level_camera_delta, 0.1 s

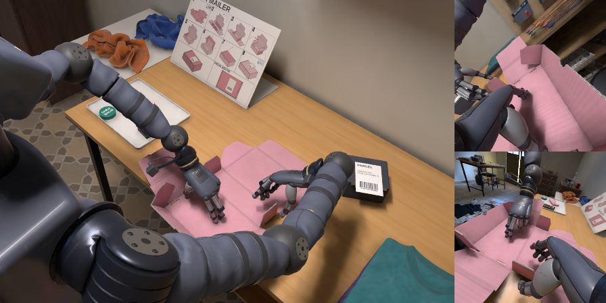R 159 902 648, -27 92 -29, -74 0 68, 68, tips 15 12 124, 21 103 125, 4 86 125, -12 83 121, -27 84 111. L -35 957 677, 3 100 -1, -76 3 65, 96, tips 15 13 122, 24 -106 124, 6 -107 125, -10 -40 66, -21 -39 59. Base. Camera 1752, 3 73 68, 100 -4 0

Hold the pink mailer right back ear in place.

R502508501500500500495t500503500i500500500m500495500r500495500l499507498 L498511499500500501493t498494501i500500500m500506502r500500501l500500499 B500500500
